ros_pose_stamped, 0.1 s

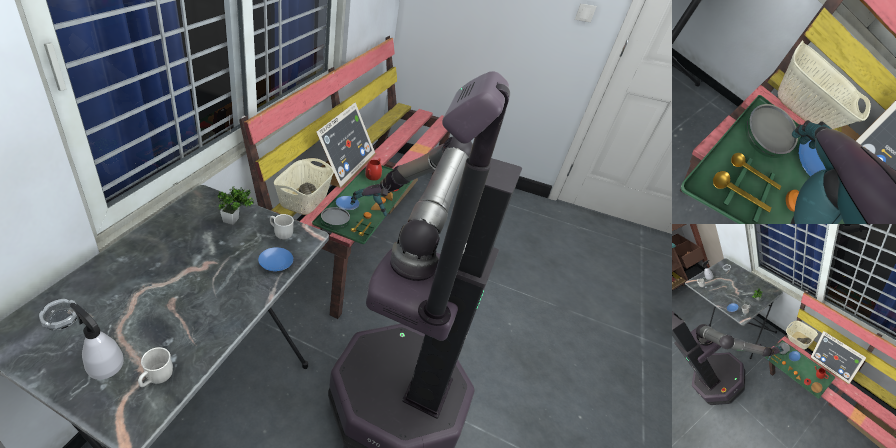R 393 -444 611, 0 1 -100, 100 0 0, 96, tips 15 -31 112, 21 124 112, 4 124 114, -13 125 109, -30 120 89. Base. Camera -165 1059 1771, 33 -71 -62, -88 -47 7
pose: {position: {x: 0.3934, y: -0.4438, z: 0.6106}, orientation: {x: -0.707, y: -0.708, z: -0.002, w: 0.004}}
gripper: {position: 0.0960}
thumb: {thumb_x: 0.0146, thumb_y: -0.0308, thumb_z: 0.1123}
index: {index_x: 0.0208, index_y: 0.1240, index_z: 0.1119}
middle: {middle_x: 0.0040, middle_y: 0.1245, middle_z: 0.1137}
ring: {ring_x: -0.0126, ring_y: 0.1248, ring_z: 0.1093}
little: {little_x: -0.0295, little_y: 0.1203, little_z: 0.0889}
base: {forward: 0.0000, left: 0.0000, turn_left: 0.000}

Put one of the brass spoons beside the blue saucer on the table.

pose: {position: {x: 0.3913, y: -0.4486, z: 0.5875}, orientation: {x: -0.707, y: -0.707, z: 0.000, w: 0.002}}
thumb: {thumb_x: 0.0146, thumb_y: -0.0309, thumb_z: 0.1123}
index: {index_x: 0.0209, index_y: 0.1242, index_z: 0.1116}
middle: {middle_x: 0.0040, middle_y: 0.1244, middle_z: 0.1138}
ring: {ring_x: -0.0127, ring_y: 0.1253, ring_z: 0.1091}
little: {little_x: -0.0296, little_y: 0.1209, little_z: 0.0893}
base: {forward: 0.0000, left: 0.0001, turn_left: 0.000}
